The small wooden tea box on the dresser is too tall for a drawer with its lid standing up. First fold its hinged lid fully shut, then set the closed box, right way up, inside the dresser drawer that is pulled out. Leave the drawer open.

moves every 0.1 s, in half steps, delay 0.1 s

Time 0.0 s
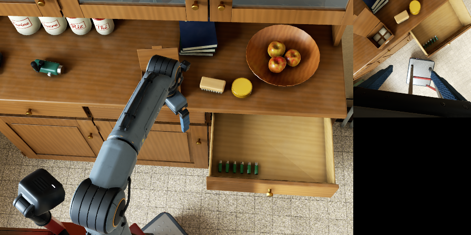C564 R470843416500600499566499425128e438751317

hold
R487512519506506498500
R468530550513516494500
R455544575518522490500
R450548585520524489500
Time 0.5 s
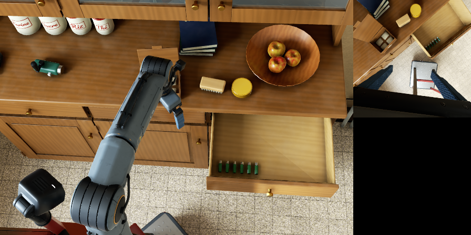C564 R465847423503600505559502420128e437751319

R448546588522524489500
R449544590522526489500
R451544591522526489500
R453542595524524488500
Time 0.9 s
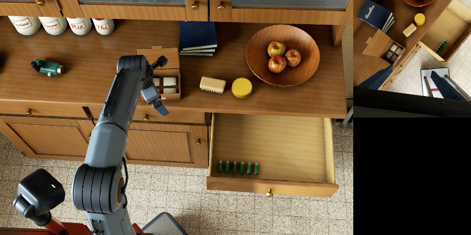C564 R454858442515597518543510410128e436753328

R453540595524524488500
R453538597524526490500
R455536596524526490500
R455534596524524488500
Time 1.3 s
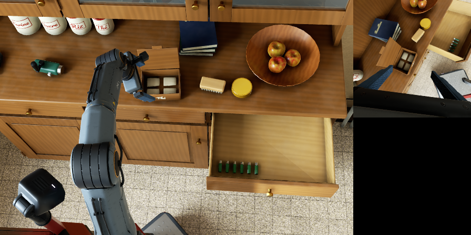C564 R443867463527592529527522406128e432757343

R456534598522524489500
R458532599522524489500
R462528592522524489500
R465524582520522489500
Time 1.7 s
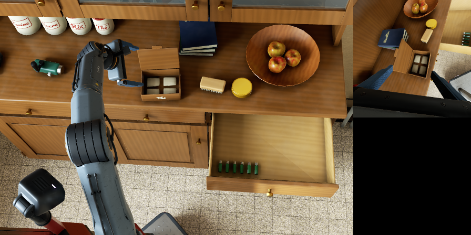C564 R433874483541584536512535407128e424766362

R478514557514514491500
R491506526
R499498504504500499500
hold
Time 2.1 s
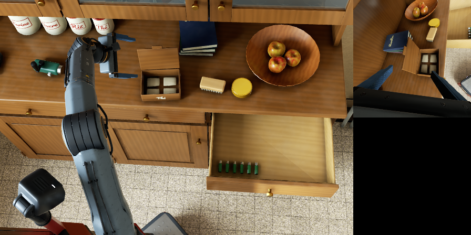C564 R429877493548579539505542409128e418775373

hold
R514512504
R531534511500502500500
R542548514500504500500
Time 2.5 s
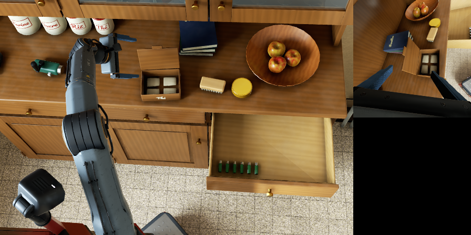C564 R431879494548578539505542409128e418775373

R541548516500504500500
R536546516
R530542514500502500500
R521526502
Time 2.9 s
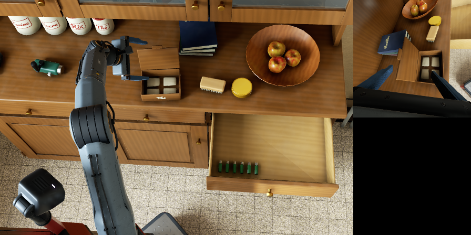C564 R440889497549579538503542409128e421780379

R512510486
R505496469
R500494462
R499492452498500501500
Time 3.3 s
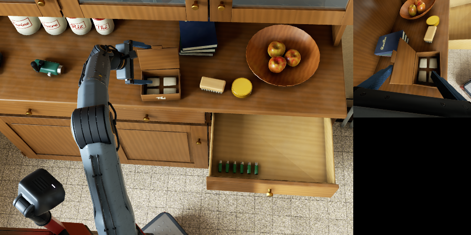C564 R442891493549578538503542409128e422779379

R501494443492500501500
R501500432483500499500
R500512422475500500500
R499530425473500500500
